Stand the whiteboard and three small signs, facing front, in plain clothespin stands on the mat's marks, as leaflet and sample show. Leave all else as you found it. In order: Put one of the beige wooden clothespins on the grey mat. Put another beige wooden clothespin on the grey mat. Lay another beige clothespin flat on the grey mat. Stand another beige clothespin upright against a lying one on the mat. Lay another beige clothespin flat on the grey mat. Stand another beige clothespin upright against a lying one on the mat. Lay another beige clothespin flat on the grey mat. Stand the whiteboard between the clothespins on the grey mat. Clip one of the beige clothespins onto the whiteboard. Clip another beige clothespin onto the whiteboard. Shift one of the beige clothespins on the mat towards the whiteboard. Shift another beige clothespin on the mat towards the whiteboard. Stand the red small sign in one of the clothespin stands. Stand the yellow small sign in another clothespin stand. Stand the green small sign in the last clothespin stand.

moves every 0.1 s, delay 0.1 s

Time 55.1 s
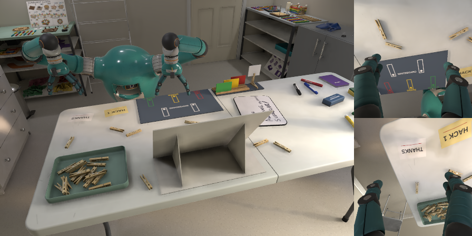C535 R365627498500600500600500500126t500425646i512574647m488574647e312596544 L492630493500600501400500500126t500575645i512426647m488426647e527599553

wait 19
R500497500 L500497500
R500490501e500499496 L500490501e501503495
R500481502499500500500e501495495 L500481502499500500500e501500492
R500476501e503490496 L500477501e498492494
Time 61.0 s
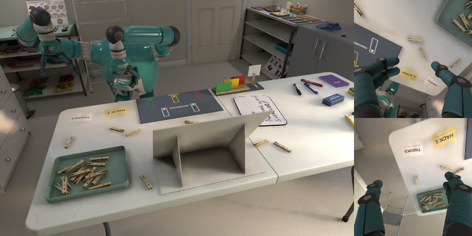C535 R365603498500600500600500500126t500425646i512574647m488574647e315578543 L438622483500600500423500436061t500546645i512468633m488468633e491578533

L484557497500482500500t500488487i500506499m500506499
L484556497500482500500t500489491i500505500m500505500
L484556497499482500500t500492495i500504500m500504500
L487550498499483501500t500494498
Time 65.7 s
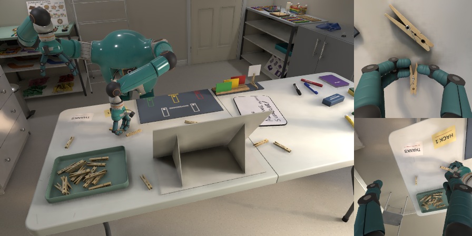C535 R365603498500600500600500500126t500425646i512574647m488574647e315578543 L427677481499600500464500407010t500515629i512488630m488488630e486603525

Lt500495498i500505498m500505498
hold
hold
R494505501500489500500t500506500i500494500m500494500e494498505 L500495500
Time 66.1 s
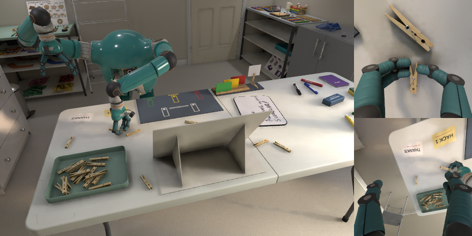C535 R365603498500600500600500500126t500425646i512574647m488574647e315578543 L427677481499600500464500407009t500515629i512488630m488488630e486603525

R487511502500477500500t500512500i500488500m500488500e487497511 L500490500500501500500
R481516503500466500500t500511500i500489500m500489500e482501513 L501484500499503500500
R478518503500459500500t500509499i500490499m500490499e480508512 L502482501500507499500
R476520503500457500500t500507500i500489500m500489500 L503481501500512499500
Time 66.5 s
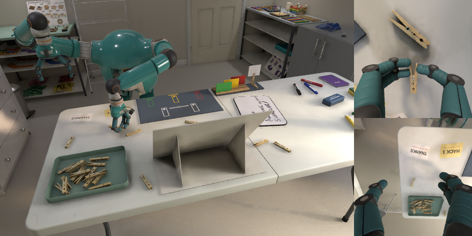C535 R358608499500600500592500538108t500437646i512562647m488562647e311578547 L428672481499600499461499408009t500515629i512488630m488489631e487601525

R476520503500457500500t500506500i500489500m500489500 L504482500500515500500
R476520503500455500500t500506500i500488500m500488500 L504480500500517500500
R477520503500455500500t500507500i500489497m500489497 L505481502500518500500
R476520503500456500500t500507500i500489492m500489492 L506482502500518500500
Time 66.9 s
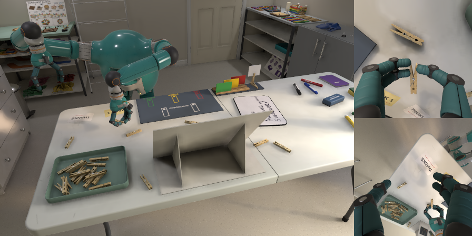C535 R348617500500600500549500587086t500445646i512548647m488548647e302584551 L429664481500600500441500419009t500515629i512488630m488489631e488597526

R476520503500456500500t500508500i500487486m500487486 L507482501500518500500
R477519503500456500500t500509497i500488487m500488487e485508515 L507482501500518499500
R476519503500456500500t500509493i500489492m500489492e486506516 L508483502500518499500
R476520503500456500500t500509490i500490497m500490497 L510484502500517500500
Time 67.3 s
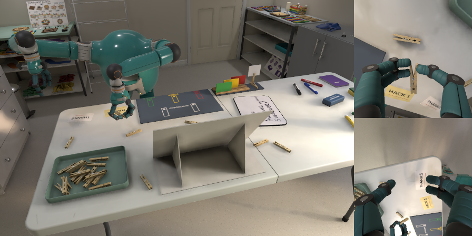C535 R338626501500600500485500599058t500455644i512531632m488531632e295590557 L432656482500600500421500439009t500515629i512488630m488489631e491594527

R476521503500456501500t500512487i500494499m500494499 L512486502500517500500
R477520503500455501500t500511490i500494499m500494499 L514487502500518500500
R476519503500455500500t500508494i500496500m500496500 L516489503500518499500
R476520503500455500500t500506498 L517492503500518499500
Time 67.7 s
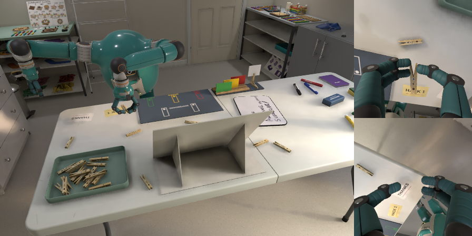C535 R327634502500600501428499569036t500470630i512523631m488523631e289593563 L438650483500600499408499462009t500515629i512488630m488489631e496592529

R476520503500456500500t500505500i500498500m500498500 L517494503501518500500
R476520503500456500500t500507500 L519496503501517500500
R476520503500455500500t500505499i500498499m500498499 L519498503500517500500
R477519503500455500500t500503500i500499500m500499500 L519499503500518499500
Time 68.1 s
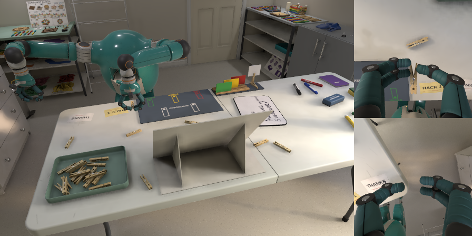C535 R315644504500600501400500501025t500478629i512520630m488520630e284596571 L447647485500600500400500491009t500515629i512488630m488489631e504592532

R477519503499456500500t500501499i500497499m500497499 L519500503500518499500e515498508
R476520503499456500500t500505498i500495498m500495498 L519500503500518500500
R476520504500456500500t500500501i500501500m500501500 L519500504500517500500
R479518503500460501500 L518500503500515500500
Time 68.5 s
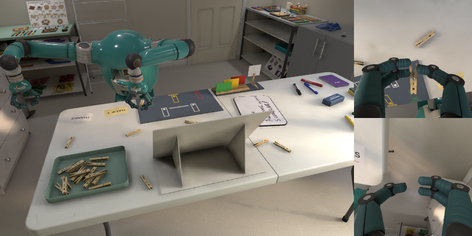C535 R305653505501600500420500439019t500481628i512517629m488517629e282598577 L455647486500600499402500518009t500515629i512488630m488489631e511592536

R482515502500466501500 L515500502500513500500
R486511502500475500500t500499500 L511500502500510499500
R491507501500484500500 L506500501500507499500
R496504500500491500500 L503500501
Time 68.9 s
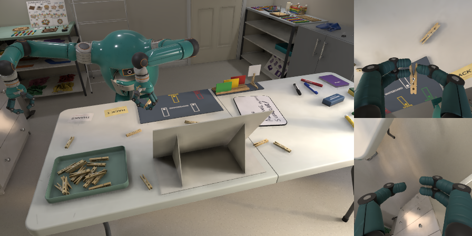C535 R299658506500600500447500415024t500479630i512520630m488520630e281598579 L460647487501600499405501532009t500515629i512488630m488489631e514592538

R499501500
hold
hold
B500499502
B500498509
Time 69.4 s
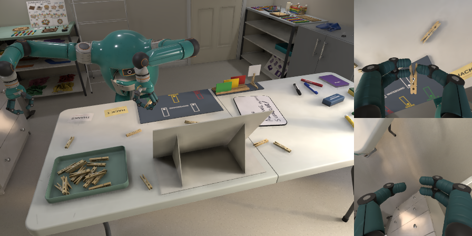C535 R299658506500600500452500412024t500479629i512520630m488520630e281598579 L460647487501600499406501534009t500515629i512488630m488489631e515593538

B501495520
B502492530
L500500499 B502489540
B503487548
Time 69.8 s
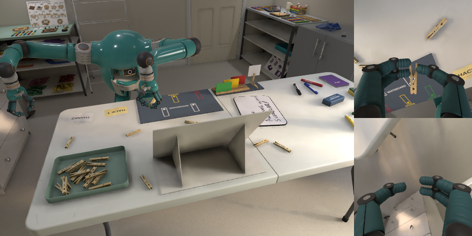C535 R305658498500600500458500409024t500479629i512520630m488520630e282598567 L467647490501600499404501527009t500515629i512488630m488489631e519593546

B503485557
B504483564
Lt500496499i500506497m500505497 B504482569
B504481574
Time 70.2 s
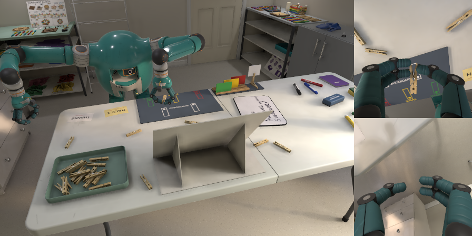C535 R320658481500600500472500404024t500479629i512520630m488520630e287598548 L482647498501600499401501512009t500515629i512488630m488489631e524593560

B505480576
B505479579
B505479580
B505479579
